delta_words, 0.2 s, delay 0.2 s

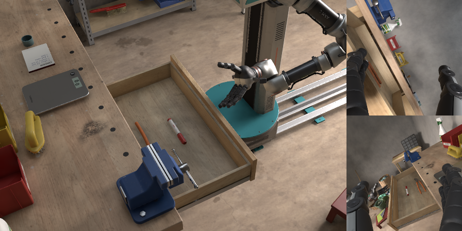R -390 837 1449, 36 7 -93, -86 40 -30, 126, tips 0 -75 145, 23 74 147, 0 74 147, -23 74 147. L 114 1076 1139, -75 -28 -60, -8 -86 50, 126, tips 0 74 145, 23 -73 147, 0 -73 147, -23 -81 144. Base. Camera 1255, -5 73 68, 100 6 0

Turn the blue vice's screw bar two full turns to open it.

R down 1 near 1 tipaway 0 L left 22 up 29 near 87 tipnear 11 cw 1 tipright 16t500501500i500499500m500500500r500506504 B500500500
